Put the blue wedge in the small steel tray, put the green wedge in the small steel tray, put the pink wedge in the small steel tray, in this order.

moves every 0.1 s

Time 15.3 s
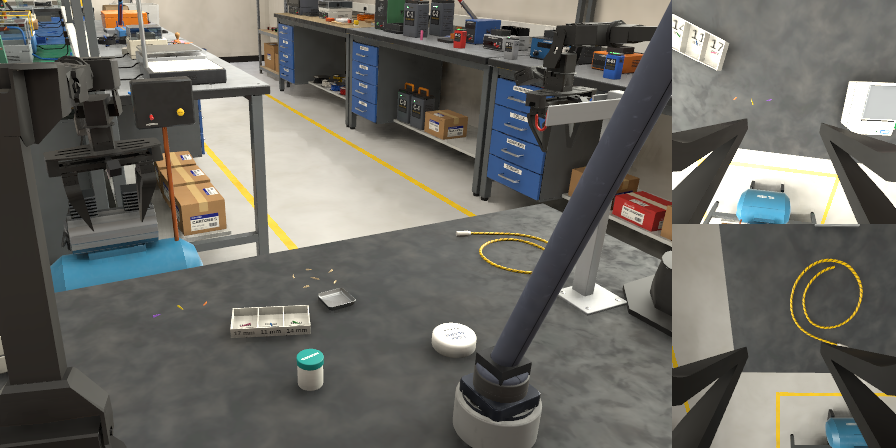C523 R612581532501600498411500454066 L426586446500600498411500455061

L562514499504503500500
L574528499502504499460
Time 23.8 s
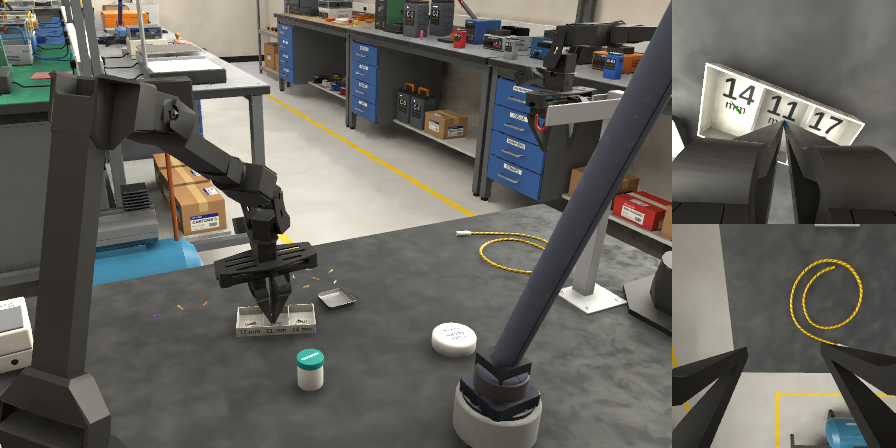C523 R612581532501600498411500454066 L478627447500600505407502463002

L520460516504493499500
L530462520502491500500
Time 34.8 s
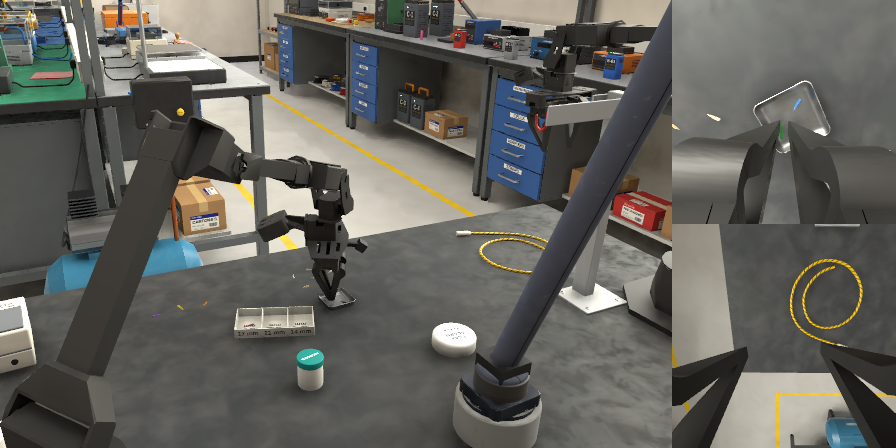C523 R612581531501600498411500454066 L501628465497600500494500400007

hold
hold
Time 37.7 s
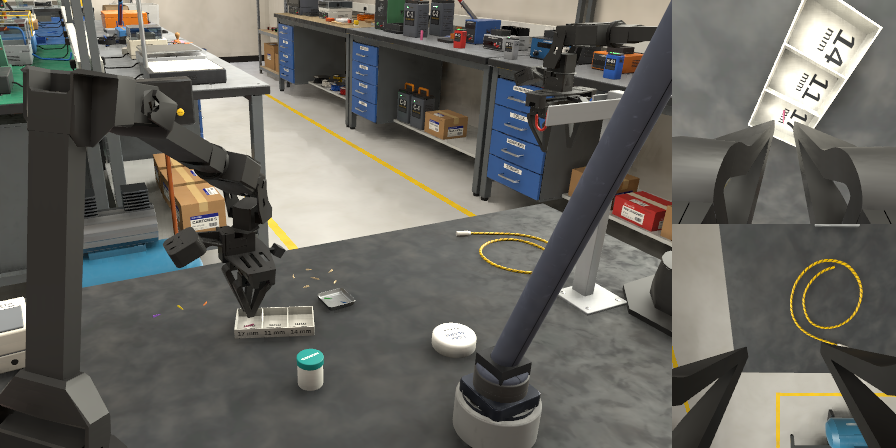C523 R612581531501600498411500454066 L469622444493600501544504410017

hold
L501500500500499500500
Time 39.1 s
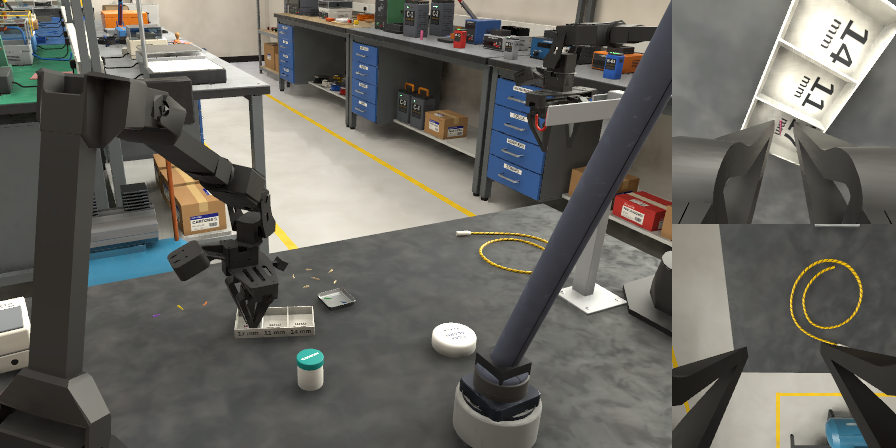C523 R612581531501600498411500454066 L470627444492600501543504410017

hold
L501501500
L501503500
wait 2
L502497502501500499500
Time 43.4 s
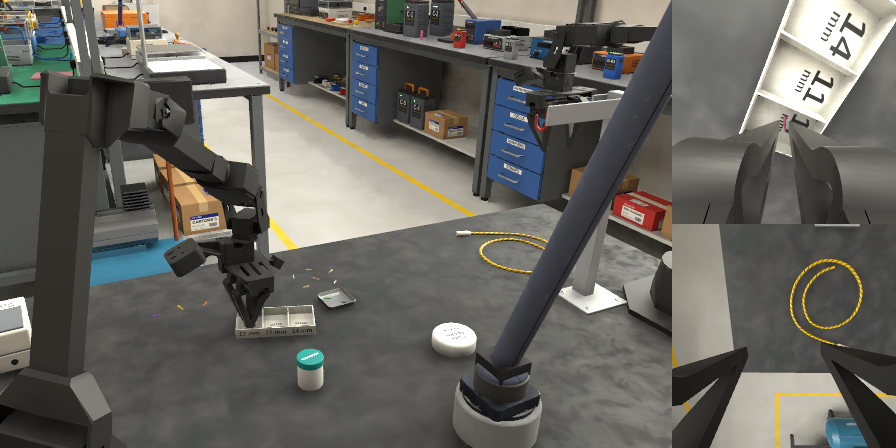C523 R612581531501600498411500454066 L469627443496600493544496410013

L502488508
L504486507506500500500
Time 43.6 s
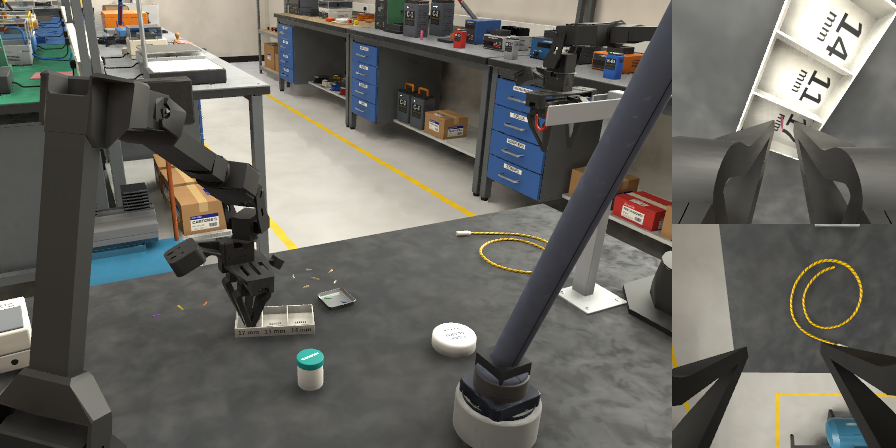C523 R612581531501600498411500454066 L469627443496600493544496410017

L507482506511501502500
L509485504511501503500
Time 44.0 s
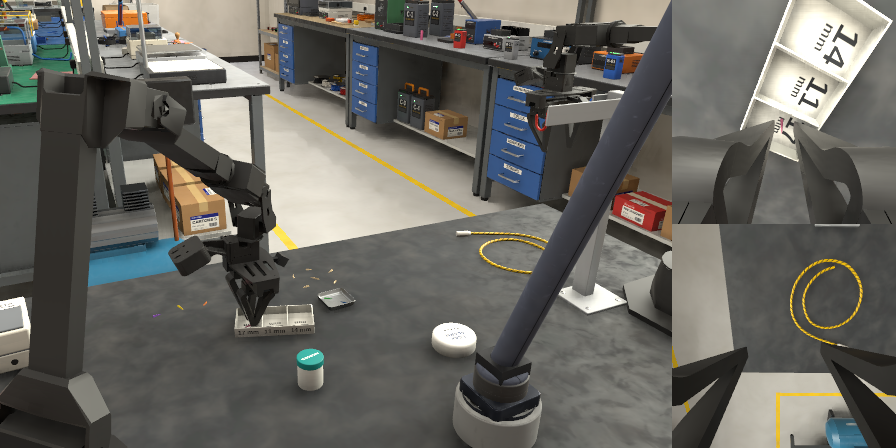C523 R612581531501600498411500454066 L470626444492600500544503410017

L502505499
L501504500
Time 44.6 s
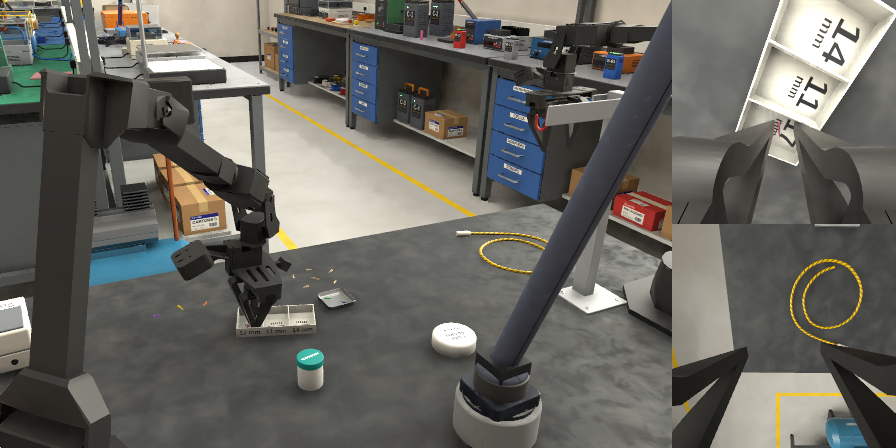C523 R612581531501600498411500454066 L471627444492600501543504410018

L497485506503500499500
L495493504501500500500
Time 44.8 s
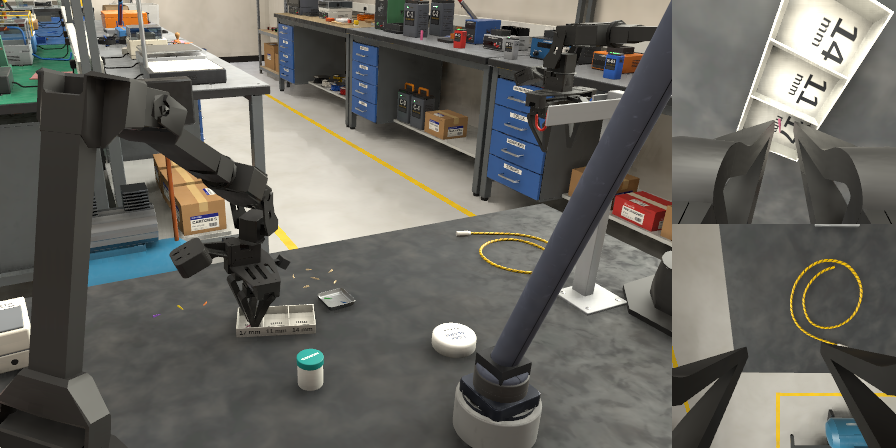C523 R612581531501600498411500454066 L470626444492600501543504410017

L497501504
L498504504501500500500
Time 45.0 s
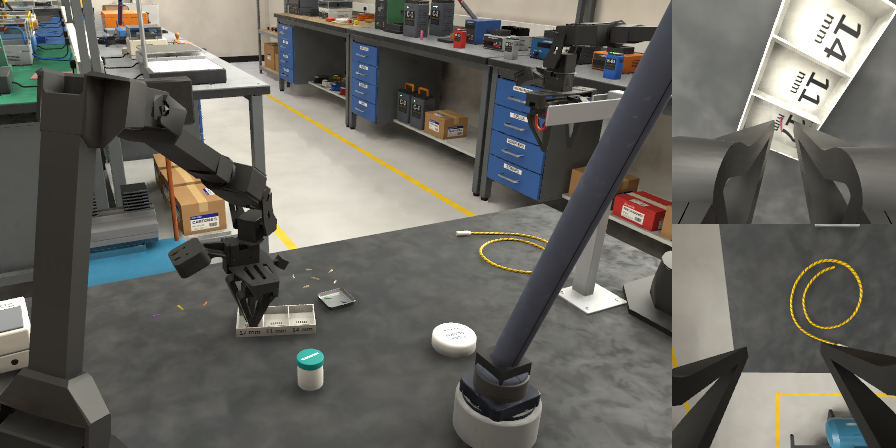C523 R612581531501600498411500454066 L470627444491600500543504410017

L499504503
hold
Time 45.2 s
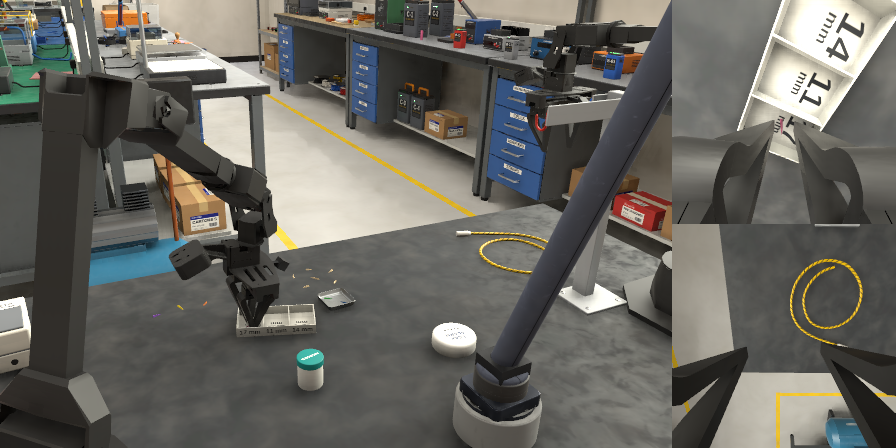C523 R612581531501600498411500454066 L470627444492600501543505410018

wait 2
L501498502
L502495503501500499488
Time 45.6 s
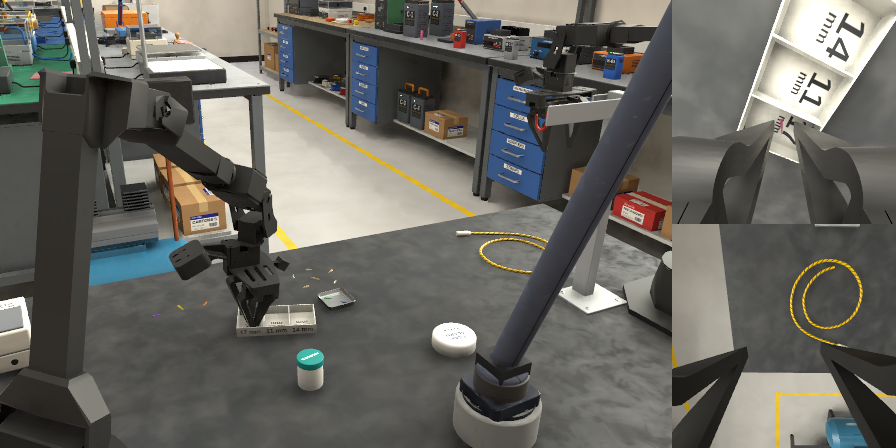C523 R612581531501600498411500454066 L470627444492600501543505410017

L503494503
hold
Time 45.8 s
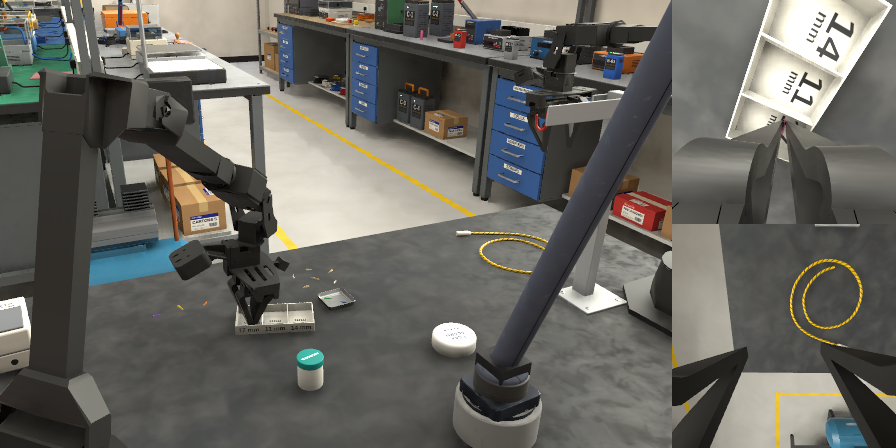C523 R612581531501600498411500454066 L470627444492600500543504410002

hold
L502493505
L503492506503500499500
L503490507
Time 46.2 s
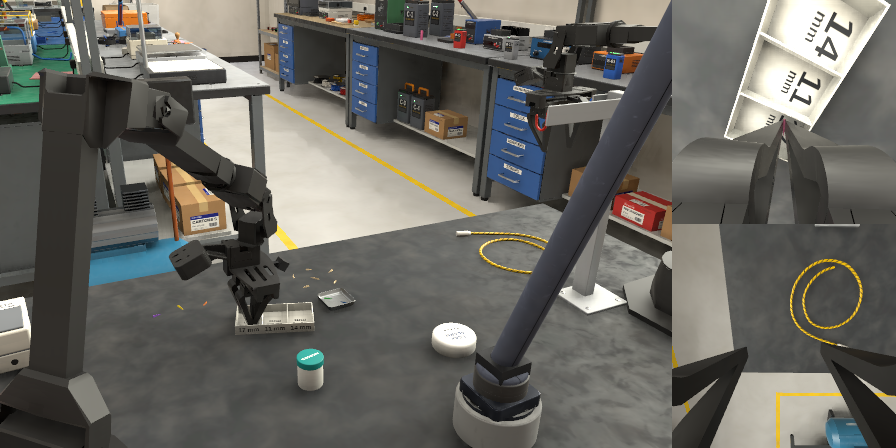C523 R612581531501600498411500454066 L470627444492600500543504410002

hold
hold
L503490507504500499513
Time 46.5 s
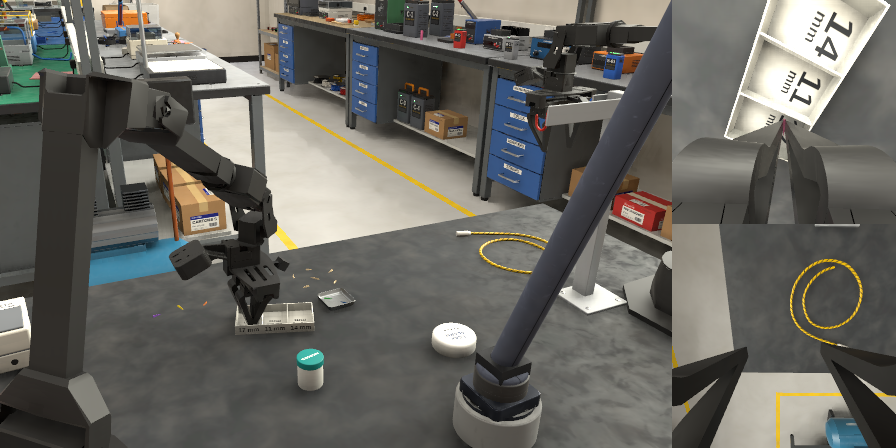C523 R612581531501600498411500454066 L470627444492600500543504410003

hold
hold
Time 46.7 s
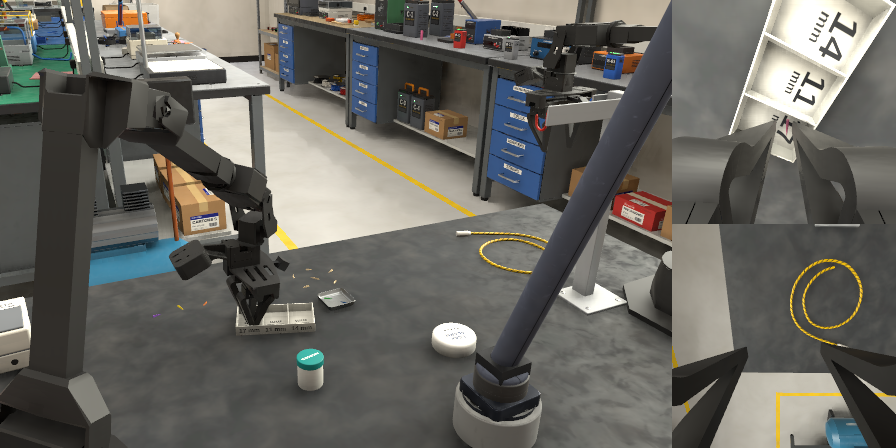C523 R612581531501600498411500454066 L470627444492600501543504410015

hold
L503490506501500498500
L502492506496500496500
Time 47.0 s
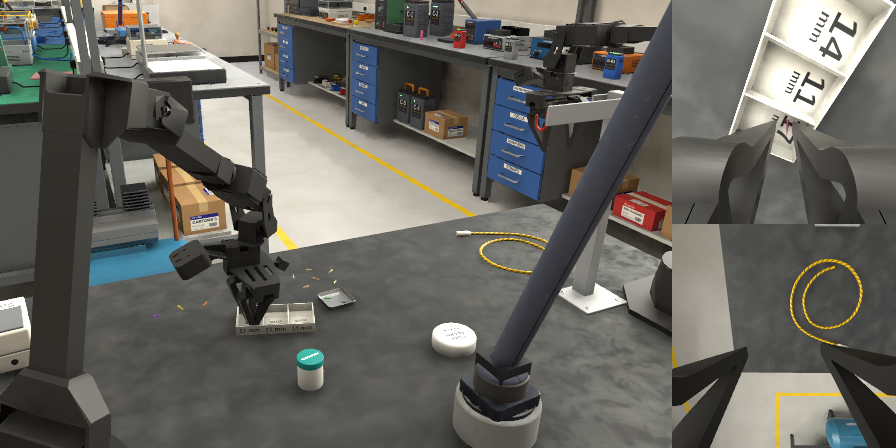C523 R612581531501600498411500454066 L470627444492600500543504410015

L502495505494499495500
L498501503495499496500
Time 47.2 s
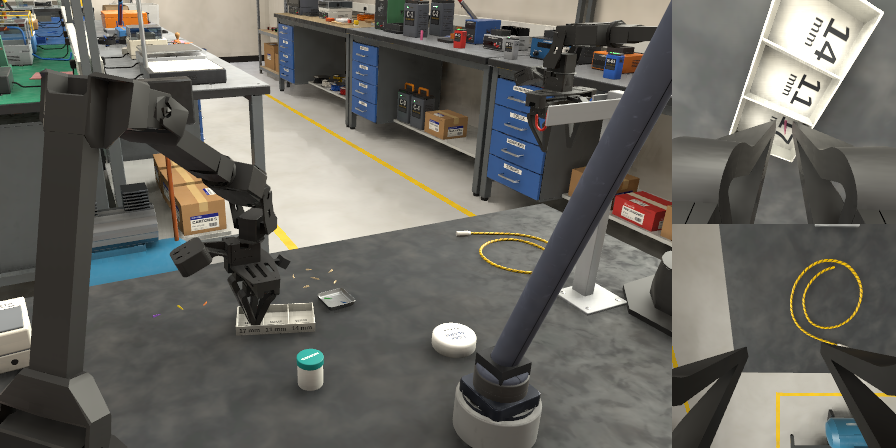C523 R612581531501600498411500454066 L471627444494600496543499410015

L498502502
L499501503500500499500
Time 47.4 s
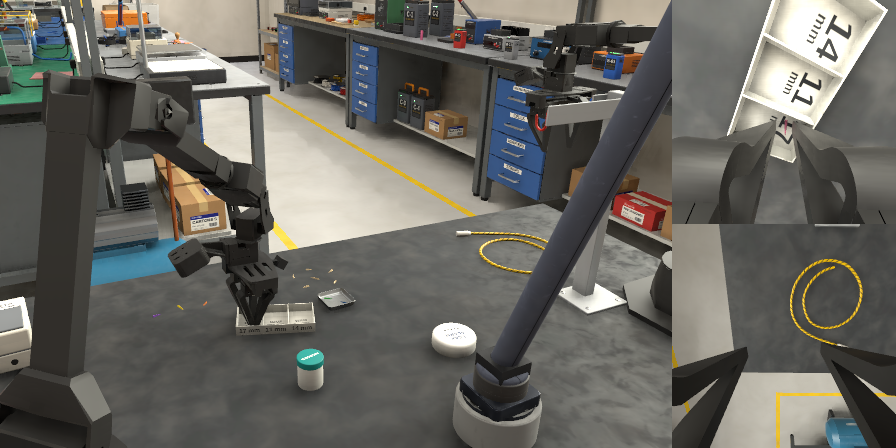C523 R612581531501600498411500454066 L470627443496600494544497410015

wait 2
L500496503
L501493503502500499491
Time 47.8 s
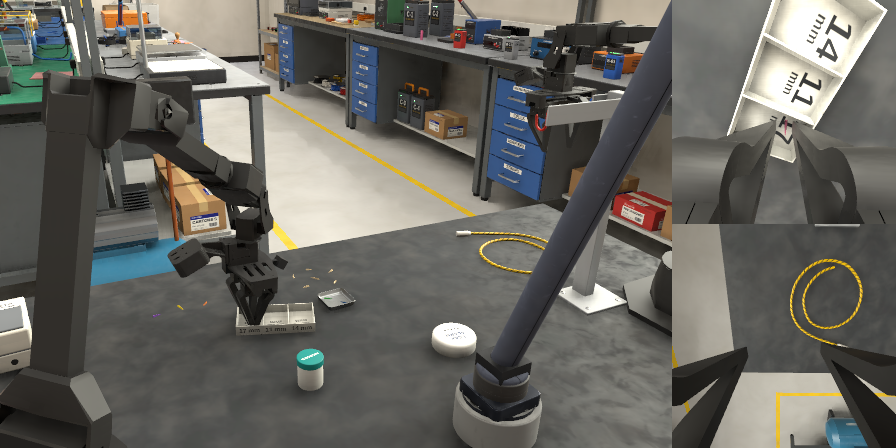C523 R612581531501600498411500454066 L470627443496600494544496410015

hold
L501492504
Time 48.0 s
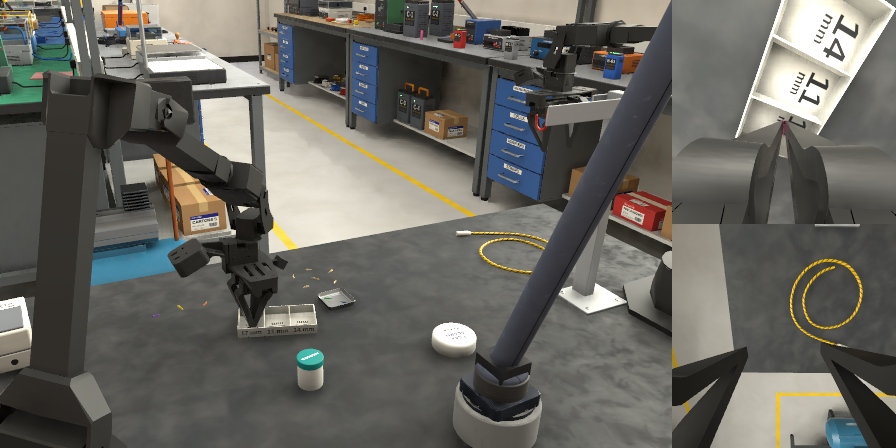C523 R612581531501600498411500454066 L470627443496600494544496410002

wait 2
L502491505
L502489506503500499500
L502489507
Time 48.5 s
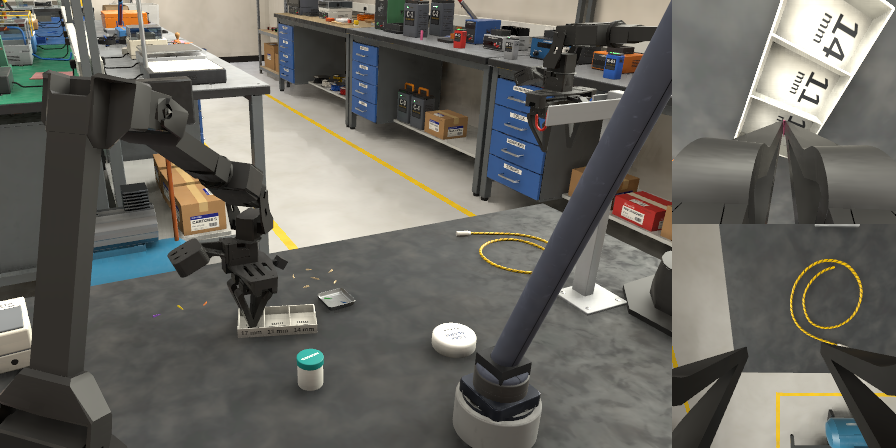C523 R612581531501600498411500454066 L470627443496600494544496410002

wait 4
L504483509504500499500
L507471511506500498500
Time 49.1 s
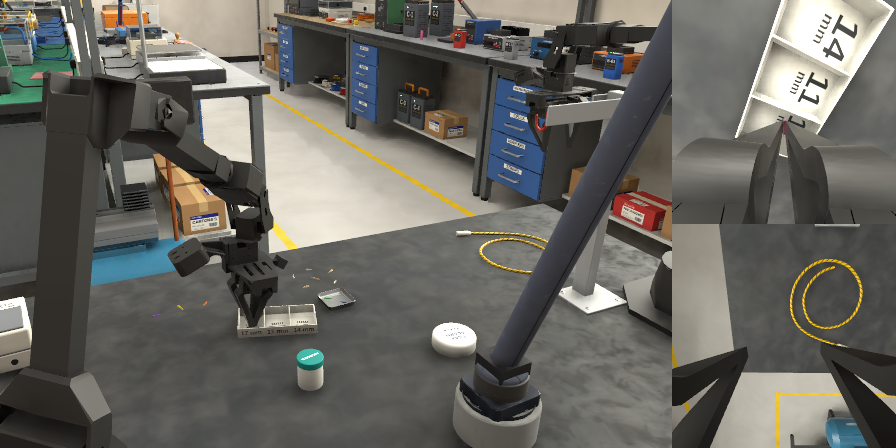C523 R612581531501600498411500454066 L470627443495600493544496410002

L515464514506499498500
L525463518505497498500
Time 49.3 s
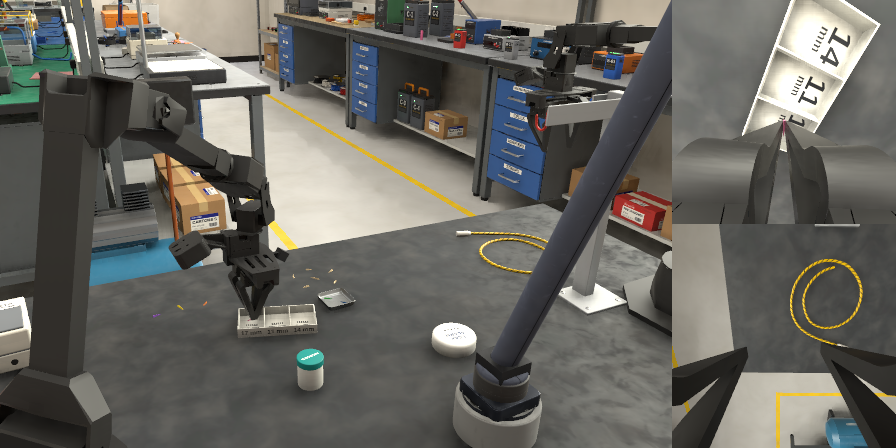C523 R612581531501600498411500454066 L471623445496600495544497410002

L541467525504496498500
L557473533504496498500
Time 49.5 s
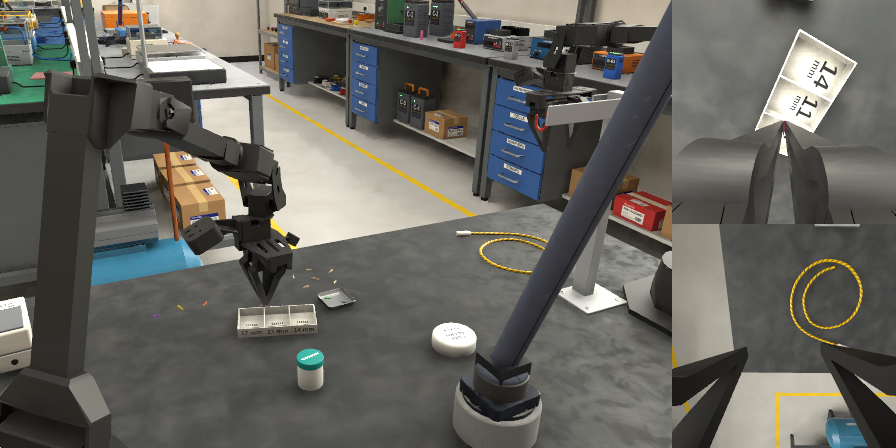C523 R612581531501600498411500454066 L477619448496600496547498412002

L566484537504496498500
L570492537505497498500
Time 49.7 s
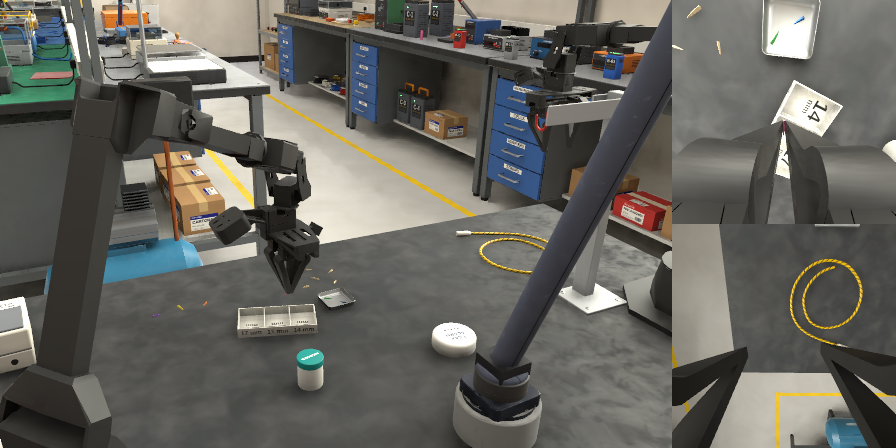C523 R612581531501600498411500454066 L487618454497600497549499413002

L562499532505497498500
L548504526505497498500
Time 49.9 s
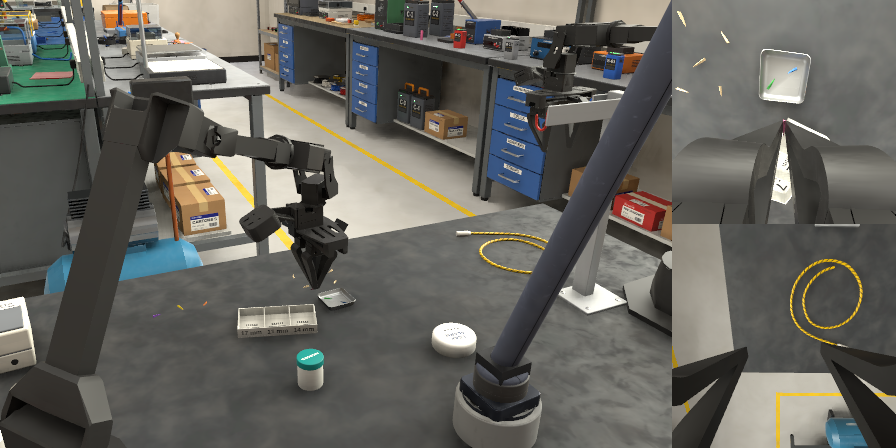C523 R612581531501600498411500454066 L496619458497600498550500414002

L532506519505497499500
L518504513
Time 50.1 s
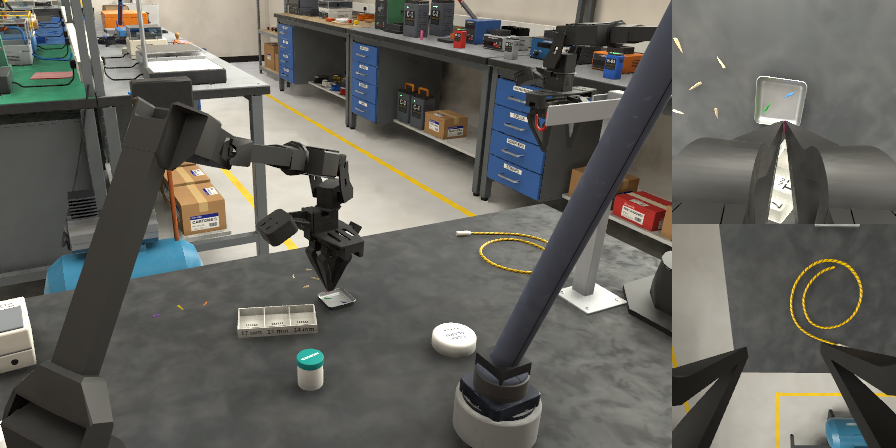C523 R612581531501600498411500454066 L501621460497600499552501415002

L509500509
L506496507
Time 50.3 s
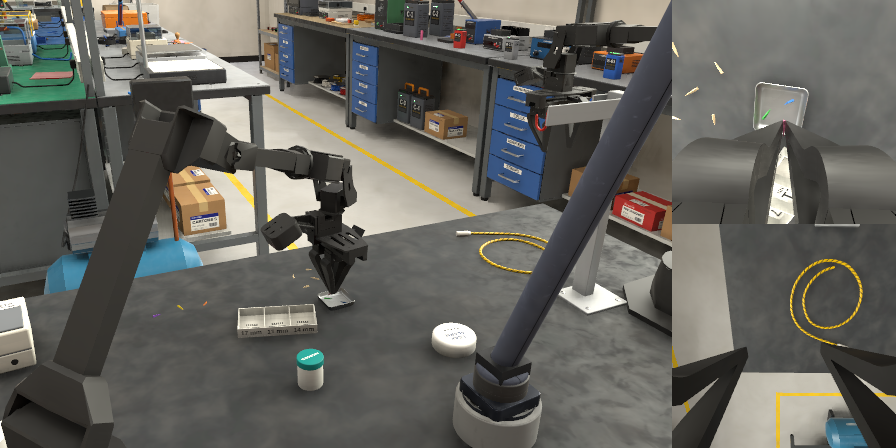C523 R612581531501600498411500454066 L501623461497600500552502415002

hold
hold
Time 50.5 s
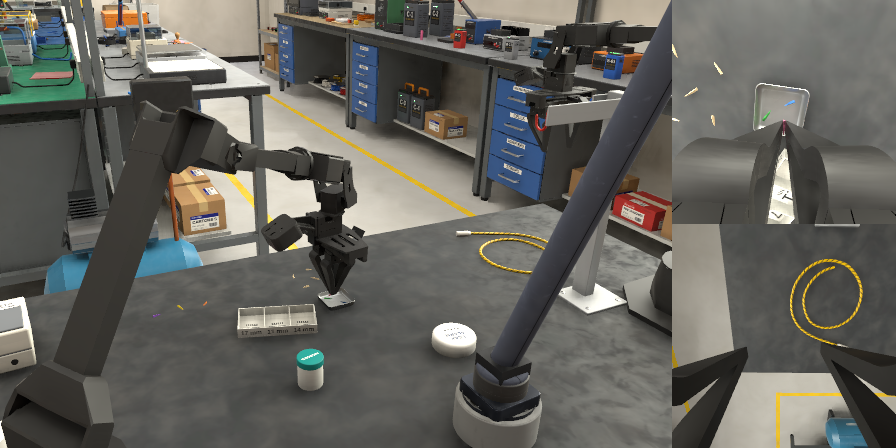C523 R612581531501600498411500454066 L501623461497600500552502415002

hold
L505495503502500498500
L505499501
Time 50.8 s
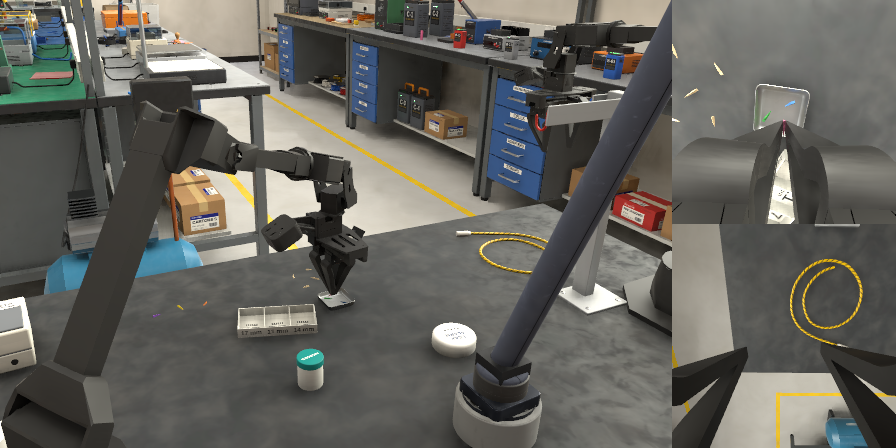C523 R612581531501600498411500454066 L502623461497600500552502415002

L507503499
L507507497501500499500
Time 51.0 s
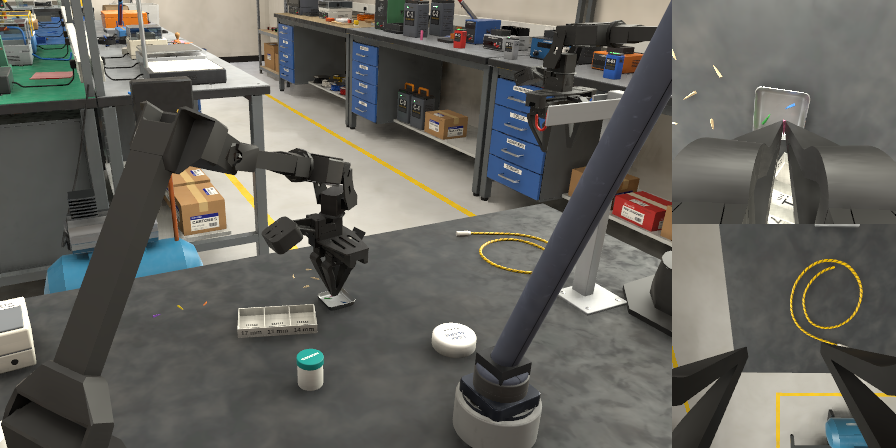C523 R612581531501600498411500454066 L502624461498600501552502415002

L507507497
L507506498
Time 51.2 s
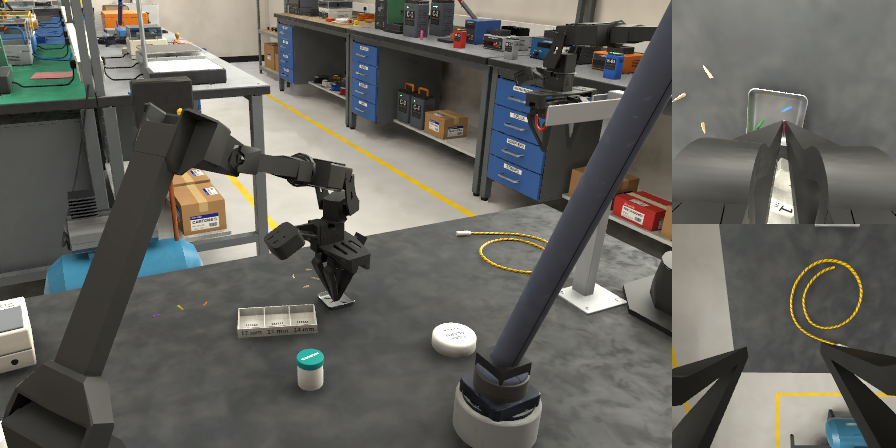C523 R612581531501600498411500454066 L503626460498600501552502415002

hold
hold
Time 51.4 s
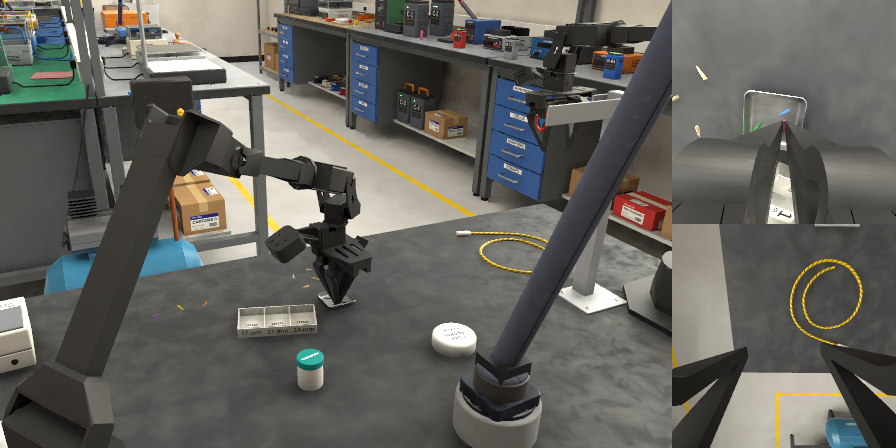C523 R612581531501600498411500454066 L503627460498600500552502415002

hold
hold
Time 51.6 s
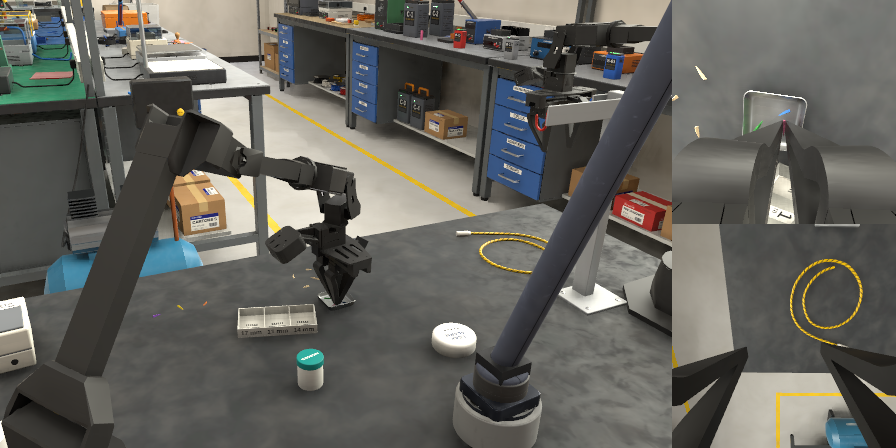C523 R612581531501600498411500454066 L503627460498600500552502415002

L503496500501500499507
hold
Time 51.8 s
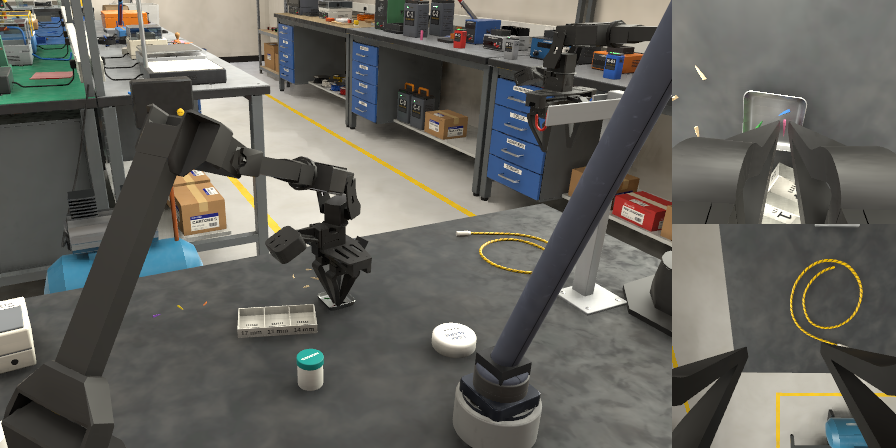C523 R612581531501600498411500454066 L503628460498600500552502415008

hold
hold
